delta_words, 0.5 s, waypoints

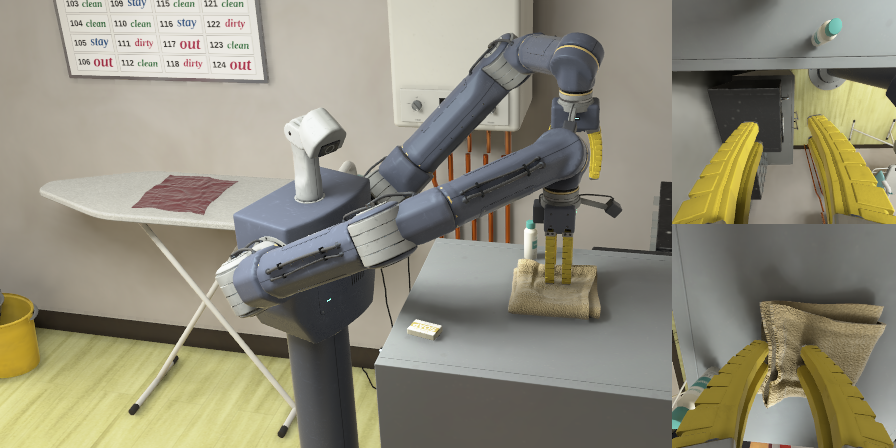R 344 915 1571, 0 100 0, -25 0 -97, 37. L 417 814 1793, 0 100 0, -97 0 23, 60. Camera 946, -4 44 90, 100 8 0

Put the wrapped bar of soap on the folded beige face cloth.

R right 9 up 15 away 35 close 1 L right 0 close 1
